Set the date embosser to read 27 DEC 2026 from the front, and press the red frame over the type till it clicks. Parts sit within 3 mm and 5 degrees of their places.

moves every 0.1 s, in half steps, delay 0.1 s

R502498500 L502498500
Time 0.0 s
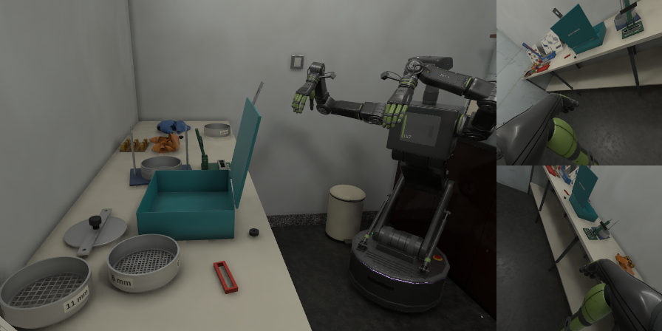C520 R576575662501600499434500425096t515488623i521606624m504606625r487607622l472604602e617579729 L643568563500600500566500575096t515512623i521394624m504394625r487393622l472396602e725539546

hold
Ri501500500r500489501l500498501
Ri502500500m501500500r500458494l502476507
Ri502500500m502500500r502437467l506446496
Rm502500500r503450448l507440468
Rl505463455
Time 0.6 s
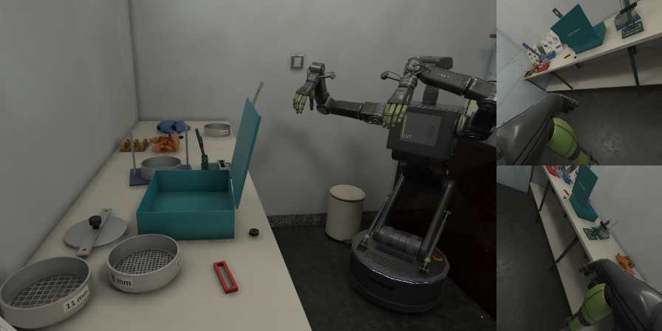C520 R576575662501600499434500425096t515488623i523605624m505606625r488561613l474575609e617579729 L643568563500600500566500575096t515512623i521394624m504394625r487393622l472396602e725539546

Rr501497480l501490465
Rl500500486
Rr500501495l500501494
R502492498 L502492498
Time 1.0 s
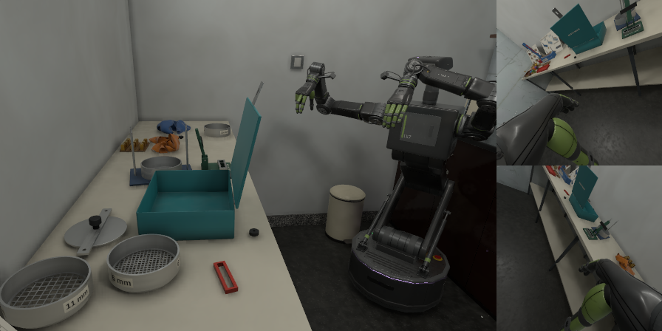C520 R576575662501600499434500425096t515488623i523606624m506606625r490539570l478538563e617579729 L643568563500600500566500575096t515512623i521394624m504394625r487393622l472396602e725539546

R502478498r500500498e500482500 L502480498e498482502
R504462499r500500499e500466500 L504464501e498464502
R504454499e500458500 L504454501e498456502
R502454500e500460500 L504456499e498458502
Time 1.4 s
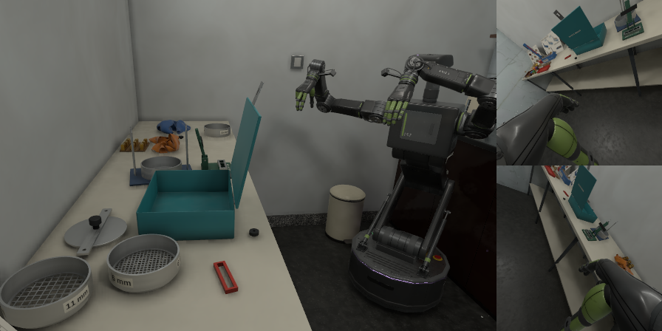C520 R576571662501600499434500425096t515488623i523606624m506606625r490540567l479539560e617575728 L643563563500600500566500575096t515512623i521394624m504394625r487393622l472396602e725535546

R502464500e503464504 L502464498e498462500
R502480500e503478504 L502480500e498476500
L502494500
hold
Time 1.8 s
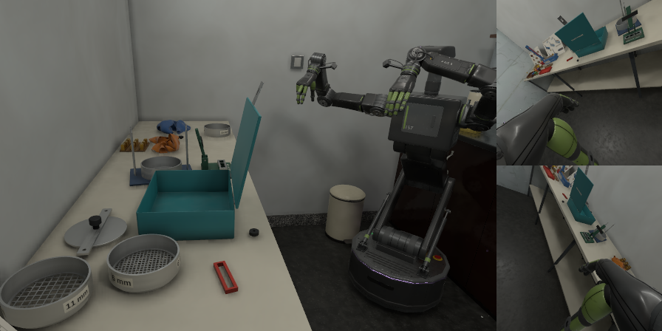C520 R576564662501600499434500425096t515488623i523606624m506606625r490540566l479539560e617567729 L643556563500600500566500575096t515512623i521394624m504394625r487393622l472396602e725528546

hold
hold
hold
B502498501
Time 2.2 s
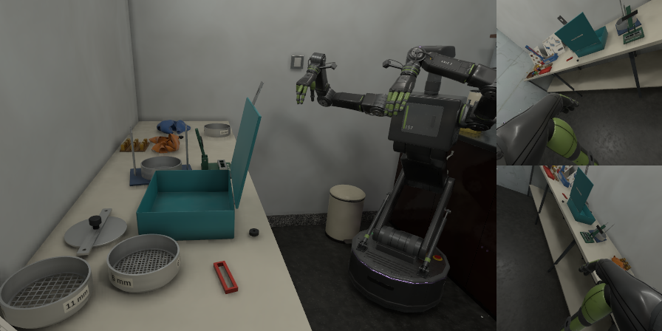C520 R576564662501600499434500425096t515488623i523606624m506606625r490540566l479539560e617567729 L643556563500600500566500575096t515512623i521394624m504394625r487393622l472396602e725528545

B506495502
B512490503
B518484505
B524479507
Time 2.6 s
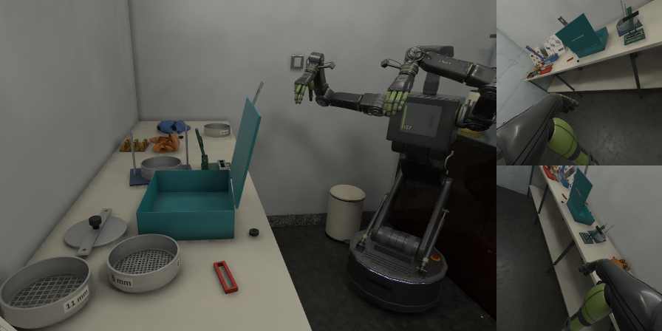C520 R572563661500600499435500424096t515488623i523606624m506606625r490540566l479539560e613567728 L640556562500600500565500576096t515512623i521394624m504394625r487393622l472396602e722528545

B529475508
B534471509
B538467510
B543464512
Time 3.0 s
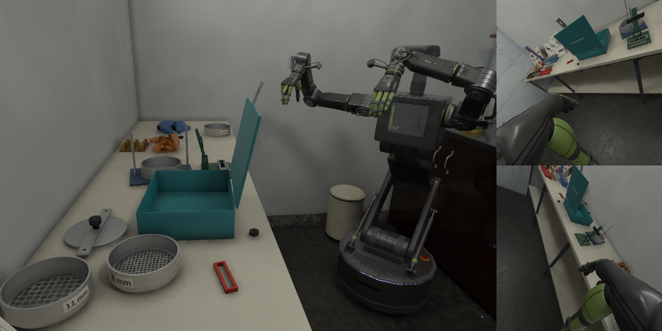C520 R551564653501600499437500422096t515488623i523606624m506606625r490540566l479539560e589567721 L622556557500600500563500578096t515512623i521394624m504394625r487393622l472396602e704528542

B546461513
B549459514
B550457514
B552456514
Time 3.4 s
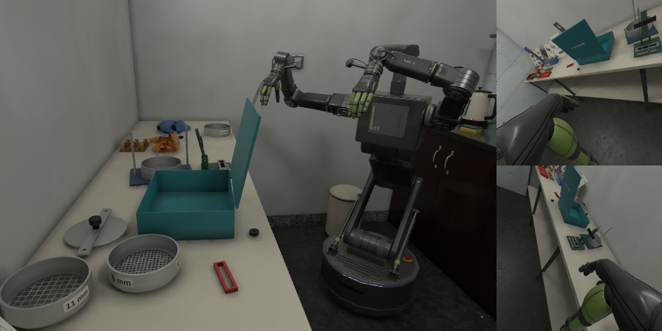C520 R527564643501600499440500420096t515488623i523606624m506606625r490540566l479539560e567567714 L601556549500600500560500580096t515512623i521394624m504394625r487393622l472396602e687528538

B554454515
B554454515
B554454515
B553455514
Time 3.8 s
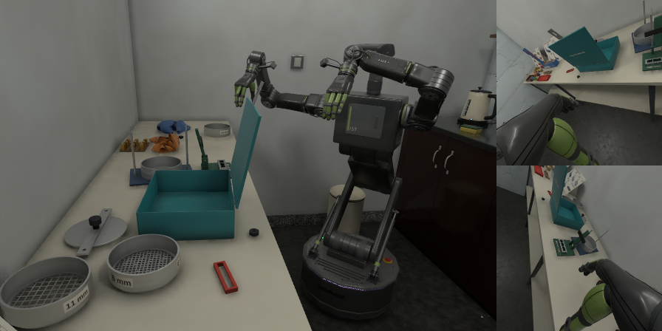C520 R497564630501600500444500417096t515488623i523606624m506606625r490540566l479539560e534567702 L575556539500600500556500583096t515512623i521394624m504394625r487393622l472396602e662528532

B551457514
B548459514
B546461513
B543463512
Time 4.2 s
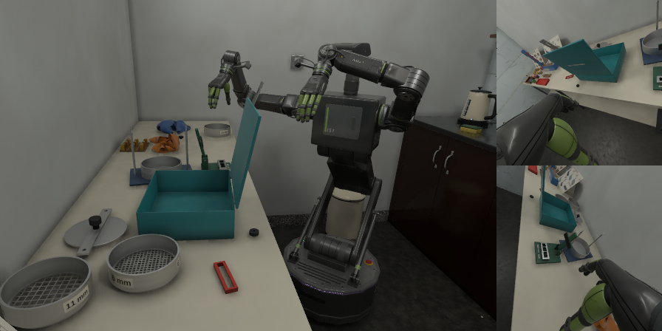C520 R469564615501600500447500415096t515488623i523606624m506606625r490540566l479539560e502567689 L551556528500600500553500585096t515512623i521394624m504394625r487393622l472396602e638528525

B539467510
B534471509
B530475508
B525479507
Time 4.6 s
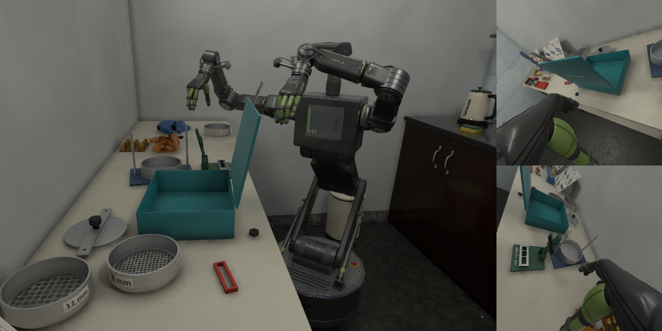C520 R448564604501600500450500413096t515488623i523606624m506606625r490540566l479539560e478567678 L533557519500600500550500586096t515512623i521394624m504394625r487393622l472396602e619528519

B519483506
B513488504
B507493502
hold
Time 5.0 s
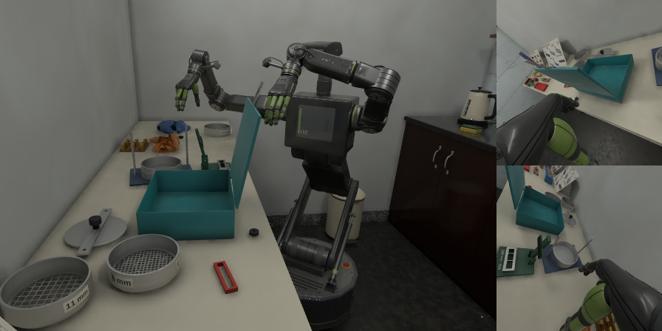C520 R439564598501600500451500413096t515488623i523606624m506606625r490540566l479539560e466567672 L525556515500600500549500587096t515512623i521394624m504394625r487393622l472396602e610528515

hold
hold
hold
hold
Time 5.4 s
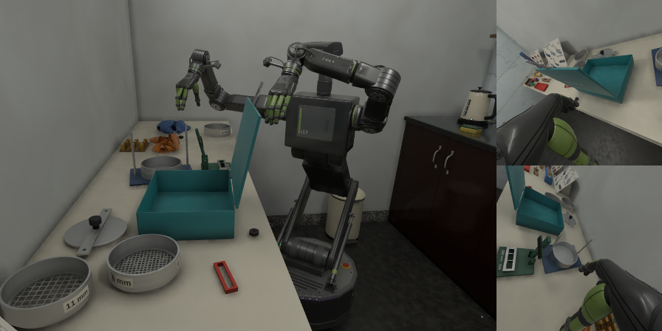C520 R440563599501600500451500413096t515488623i523606624m506606625r490540566l479539560e465567672 L526556515500600500549500587096t515512623i521394624m504394625r487393622l472396602e609528515

hold
hold
hold
hold
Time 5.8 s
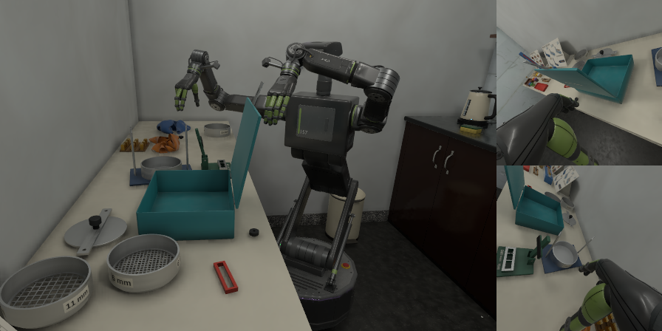C520 R439564599501600500451500413096t515488623i523606624m506606625r490540566l479539560e465567672 L525556515500600500549500587096t515512623i521394624m504394625r487393622l472396602e609528515

hold
R502498500 Li501500500m501500500r500516501l500505502
Li502500500r500544493l502529507
Li502500500m502500500r502562465l506557491
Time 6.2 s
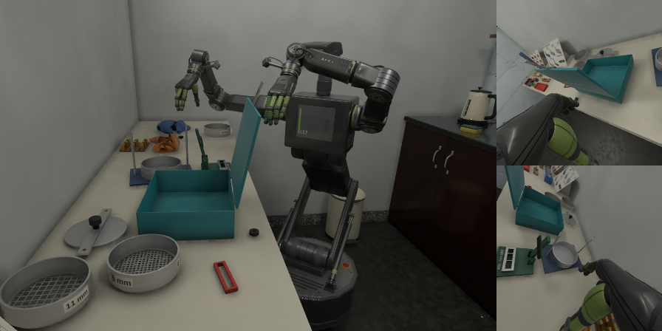C520 R439564599501600500451500413096t515488623i523606624m506606625r490540566l479539560e465567672 L525556515500600500549500587096t515512623i522395624m505394625r487404623l472400604e609528515

Lr503547448l507557463
Lr502518458l504531455
Lr501503482l501507468
Ll500500490
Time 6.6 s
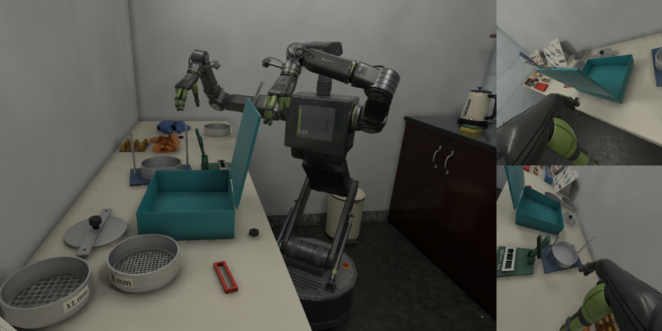C520 R439564599501600500451500413096t515488623i523606624m506606625r490540566l479539560e465567672 L525556515500600500549500587096t515512623i523394624m506394625r490460571l478462567e609528515

Lr500500496l501500495
Rm500496500
Ri497500500m499476497 Ll500500498
Ri494500500m499450480
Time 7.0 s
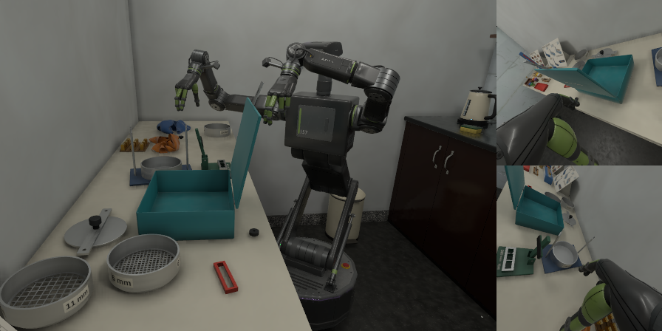C520 R439564599501600500451500413096t515488623i523606624m506603625r490540566l479539560e465567672 L525556515500600500549500587096t515512623i523394624m506394625r490460567l479461560e609528515

Ri493500499m500446456
Rm501467457
Rm501489475 Ll500499500
Rm501498493
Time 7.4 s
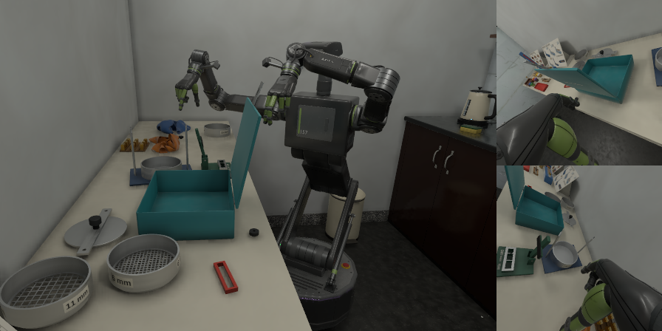C520 R439564599501600500451500413073t515488623i516605623m506545581r490540566l479539560e465567672 L525556515500600500549500587096t515512623i523394624m506394625r490460567l478462560e609528515

Rm500499495
hold
hold
hold
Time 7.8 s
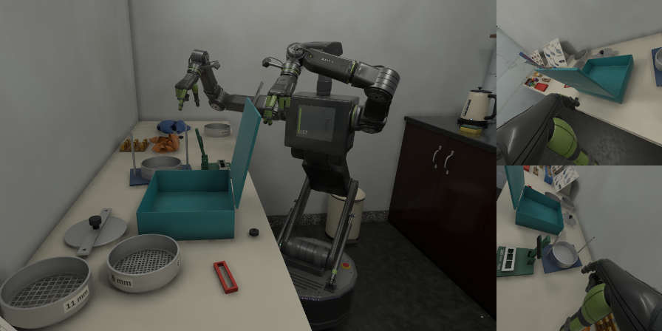C520 R439564599501600500451500413072t515488623i516606623m506544574r490540566l479539560e465567672 L525556515500600500549500587096t515512623i523394624m506394625r490460567l478461560e609528515

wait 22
R489508509500506500500t500509501i499483502 L522504489t500491501i500512501m500509500
R471518518500512500500t500512501i499481502 L542512475t500488501i500515501m500512500
R452530526500520500500t500514501i500484501 L566518460t500486501i501513500m500512500
R437538532500526500500t500512500i500487500 L581522450500498500500t500488500i501511500m500512500
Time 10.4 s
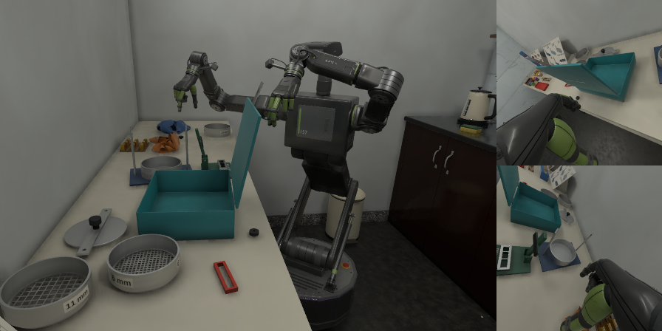C520 R436566600501600500447500415057t515496624i515591625m506544574r490540566l479539560e466569673 L529558513500600500549500587086t515504624i523406626m506402625r490460567l478461560e613529513

R430542539500530502500t500513500i500488500 L588526445t500487500i500512500m500512500e588530475
R424542543500534502500t500513500i500488500e509524511 L590530443t500488500i500512500m500512500e593532482
R422540542500536500500t500512500i500488500 L590530443t500489500i500505500m500512500e592534488
R422536540502536500500t500510500i500495500 L590532443t500497500i500505500m500505500e592538494
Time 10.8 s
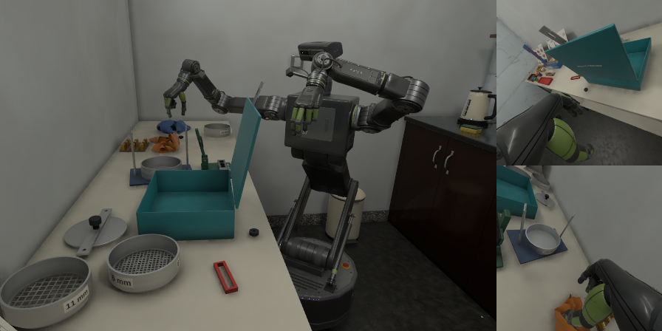C520 R420575608501600499430500429033t515512624i515576625m506544574r490540566l479539560e468573677 L548564501500600500548500588055t515489624i524420625m506417625r490460567l478461560e633536507

R420538540502536502500t500509500i500495500 L590532443500498500500t500498500m500505500
R420538540500536502500t500502500i500499500 L592532441t500497500
R422540540500536502500t501512497i502483496m500500499r500500499l500500499 L590532443t500499500m500501500
R422542540502536502500t500504500i500497500m500500501r500501500l501500500 L590530443500498500500t500490498i500506499m500505498r500500498l501500499
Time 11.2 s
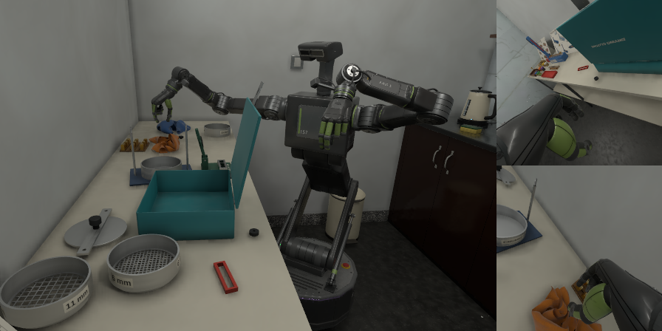C520 R402584617501600499413501450019t515522625i515569625m506544574r490540566l479539560e468574677 L567571488500600500547500588044t515483624i524425625m506425625r490460567l478461560e653545507

R422542538502534502500t500502500m500500501r500500501 L590530443t500499500i500501500m500501500r500500499l501500500
R425542537500532502500t501517495i502486495m500500498r500500499l500500499 L590530441t500490498i500504499m500505499r500500499l500500499e571532529
R435544532500532502500t500500501i500503500m500500499r499500500l499500500 L590528441500498500500t500503501i500497501m500498501r500500501l500500501e564526533
R448544526502528502500i499506501r499500500l500500501 L590528443
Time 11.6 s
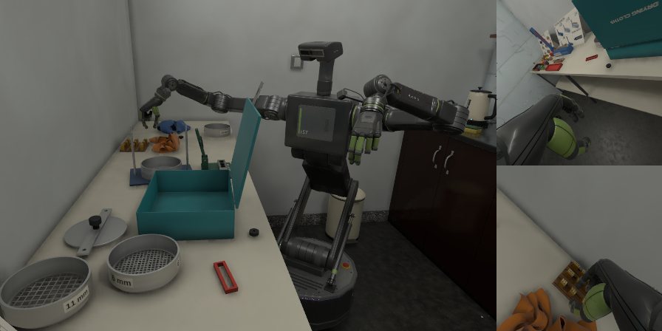C520 R385594626501600500403501474007t516531623i516561624m506544574r490540566l479539559e467572674 L587578476500600500547500588035t515478624i524428625m506428625r490460565l479461559e670554512

R470538514502518502500m500500501r500500501l500500501 L590530441
R490530503500508502500m500500501 L590528441i500499500
R500516498t500499500 L590528441500498500500
L588530443
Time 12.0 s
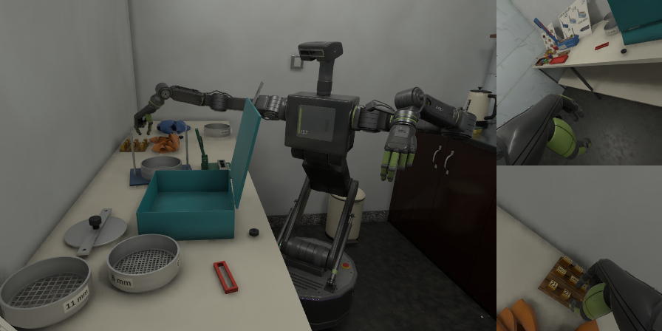C520 R377604630501600500401501488013t515527625i515566625m506544574r490540566l478539560e465570672 L606585463500600500546500589040t515480625i524426626m506426625r490460566l479461560e681560519

L586530445498498500500
L579528450
L559520461
L538512475
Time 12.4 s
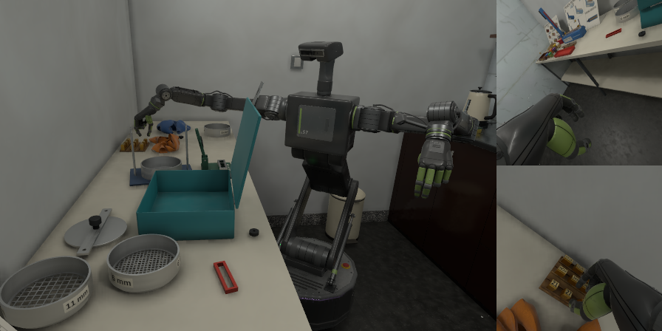C520 R377604630500600500401500488013t515527625i515566625m506544574r490540566l478539560e466571672 L627592450500600500545500589040t515481625i524426626m506426625r490460566l479461560e688565525

L520506486
hold
hold
hold
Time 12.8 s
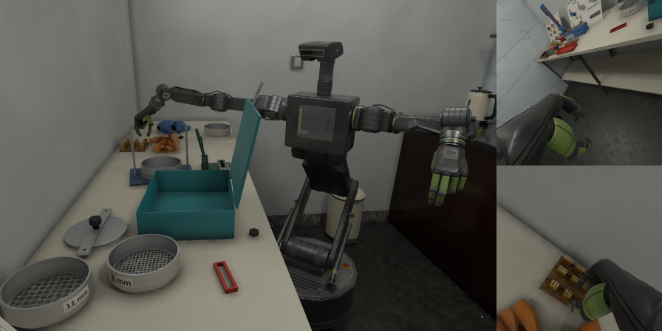C520 R377604630500600500401500488013t515527625i515566625m506544574r490540566l478539560e466571672 L630593448500600500545500589040t515481625i524426626m506426625r490460566l479461560e688565525

hold
hold
R502496500
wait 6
R497510496
R493524493
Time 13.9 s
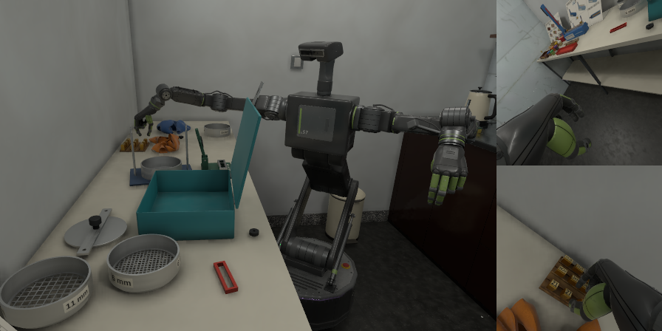C520 R377604630500600500401500488013t515527625i515566625m506544574r490540566l478539560e466571672 L630593448500600500545500589040t515481625i524426626m506426625r490460566l479461560e688565525

R493532493
R495530495t500506500i500496501
R498526498
R502520500t499506500i500495500 L502498500
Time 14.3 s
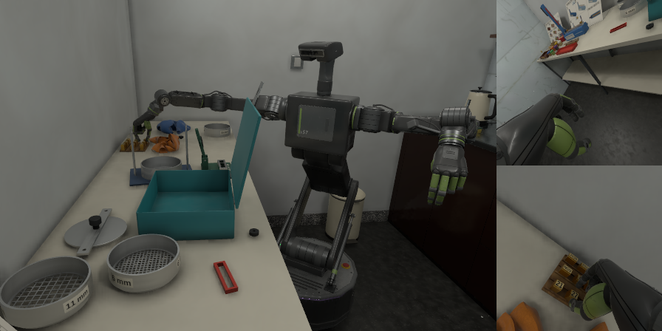C520 R376611629500600500401500488009t515530625i515565626m506544574r490540566l478539560e465570671 L630593448500600500545500589040t515481625i524426626m506426625r490460566l479461560e688565525

R502510500t500505500i501492500
Rt500499500
Rt501506498i501493498m500500499r500500499l501500499
R502500500t502514495i502488494m500500497r500500497l501500497
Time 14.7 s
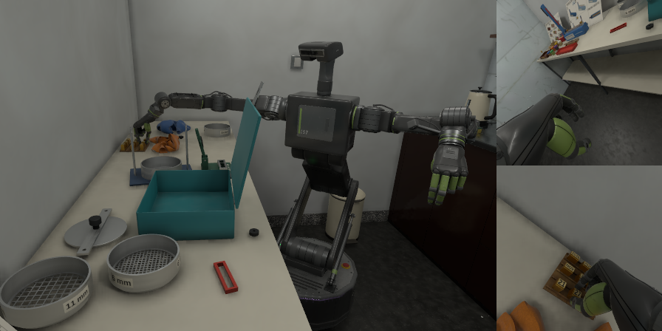C520 R376613629500600500401500488005t515532625i516560627m506544574r490540566l478539560e465571672 L630593448500600500545500589040t515481625i524426626m506426625r490460566l479461560e688565525

Rt502520493i503484493
Rm500500497r500500497l501500497
Rm500500497r500500497l501500497
Rm500500497r500500497
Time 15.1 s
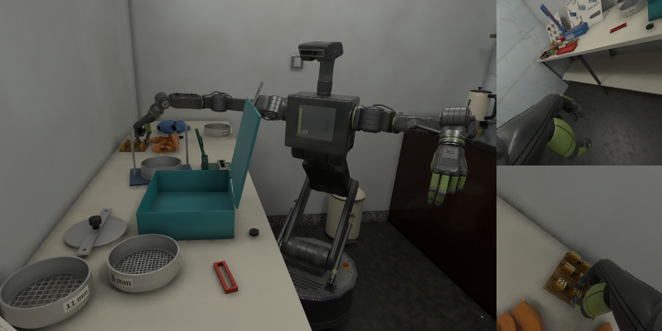C520 R376614629500600500401500488002t515534624i517560626m506544571r490540563l479539556e465571672 L630593448500600500545500589040t515481625i524426626m506426625r490460566l479461560e688565525

R500494500m500500497r500500497l500500498
R500476500m500500497r500500497l500500498
R502454496
R511436489i502483493m500500497r500501498l500501498
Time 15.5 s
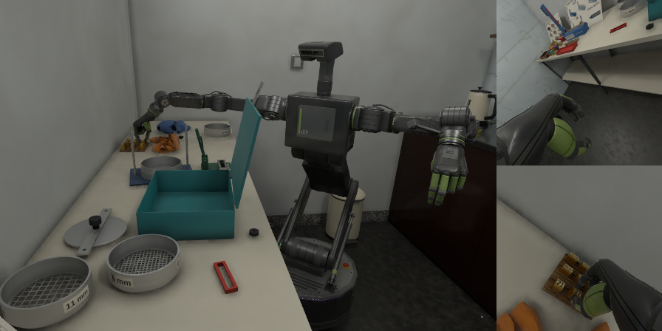C520 R376611629500600500401500488002t515535624i517560626m506544567r490540559l479539553e465571671 L630593448500600500545500589040t515481625i524426626m506426625r490460566l479461560e688565525

R523424479
R541426463500498500500t503517494m500500497r500501498
R559436449500496500500
R572452445i502483494m500501498r499501499l500501499
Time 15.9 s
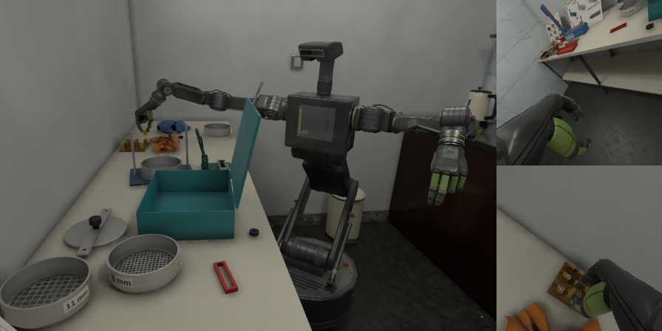C520 R382596623500600500401500487003t515534624i517560625m506544564r491541557l479540552e465569671 L630593448500600500545500589040t515481625i524426626m506426625r490460566l479461560e688565525

R580464442
R588476445500500500500
R591486449r500502499
R593498452500504498500
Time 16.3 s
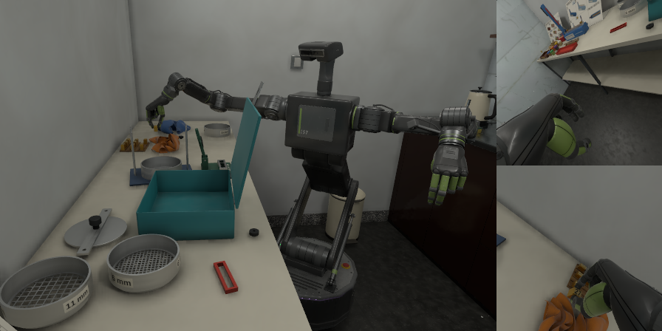C520 R400589610499600500401499486003t515535624i517560626m506545562r490541556l478541551e465570672 L630593448500600500545500589040t515481625i524426626m506426625r490460566l479461560e688565525

R593502450500506498500
R594504448500510500500
R594508448498512500500
R592508445498516498500
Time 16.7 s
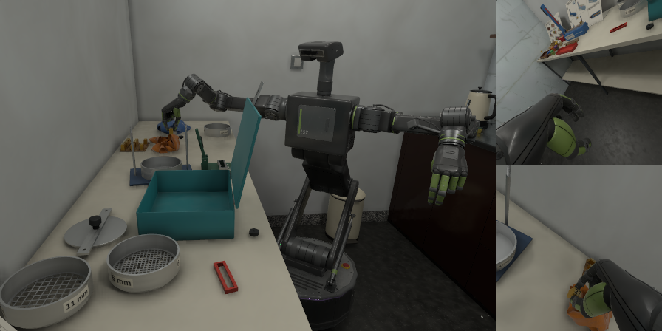C520 R420590600499600500400499492003t515535624i517560626m506545562r490543556l478541551e465570671 L630593448500600500545500589040t515481625i524426626m506426625r490460566l479461560e688565525

R592508445500518498500
R592508447500520498500
R594508448500522498500
R595508452500524498500e489422432
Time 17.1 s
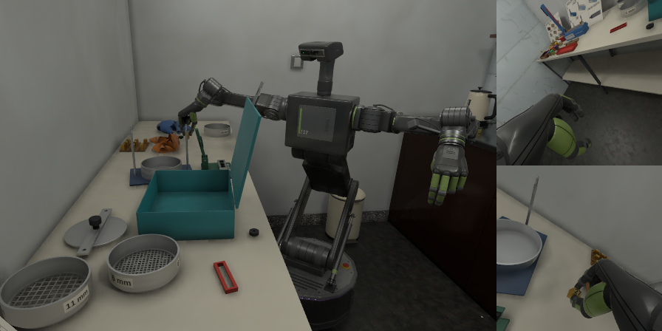C520 R441592588499600500400499507003t515535624i517560626m506545562r490543556l478541551e462562664 L630593448500600500545500589040t515481625i524426626m506426625r490460566l479461560e688565525

R596506456498522498500e499410427
R596506458498520498500e512398423
R594508456500516498500e523394412
R590508447500506498500t504517494
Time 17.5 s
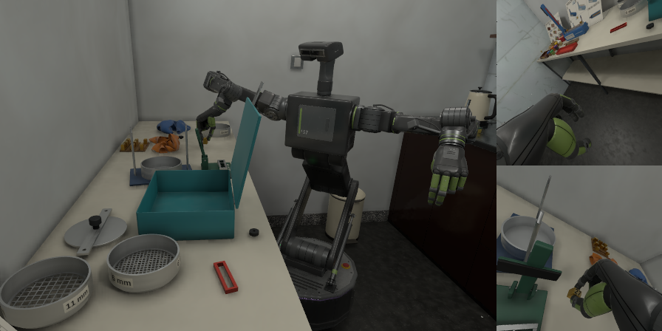C520 R462594579499600500403499523003t515535624i517560626m506545562r490543556l478541551e461543648 L630593448500600500545500589040t515481625i524426626m506426625r490460566l479461560e688565525

R581508436498494498500
R561510421498478498500
R540512408500460498500
R522518412500450498500
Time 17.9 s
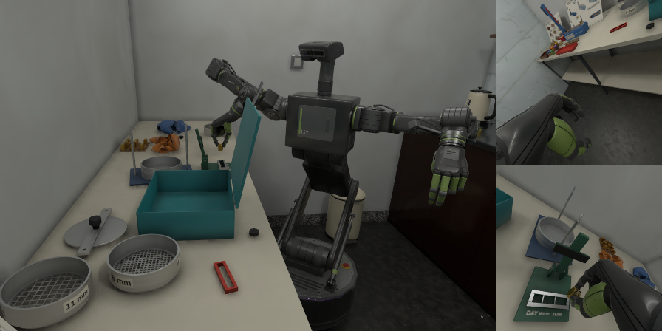C520 R477596564499600501401499514003t517535624i517560626m506545562r490543556l478541551e467528627 L630594447500600500545500589040t515481625i524426626m506426625r490460566l479461560e688565525

R508522424498448498500e496516467
R500526456498464498500e490522485
R496528485498482500500
R496518498
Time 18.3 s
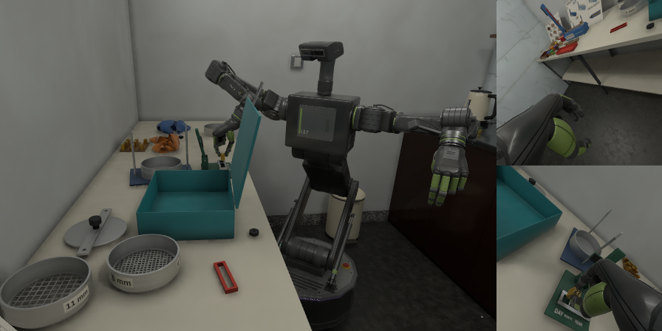C520 R479602550500600501401500484003t517535624i517560626m506545562r490543556l478541551e468529618 L630594447500600500545500589040t515481625i524426626m506426625r490460566l479461560e688565525

hold
hold
hold
hold
Rt501516494
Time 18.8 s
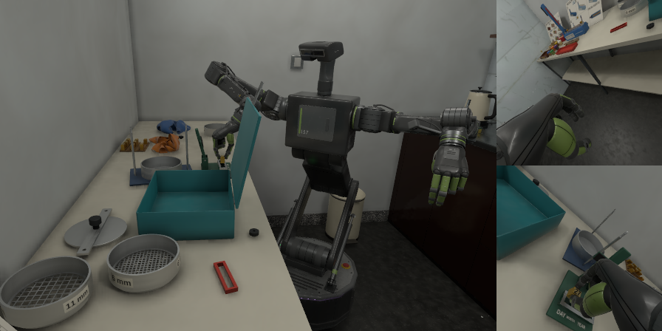C520 R479603550500600500402500482003t517535624i517560626m506545562r490543556l478541551e467531618 L630594447500600500545500589040t515481625i524426626m506426625r490460566l479461560e688565525

R497500506
hold
hold
hold
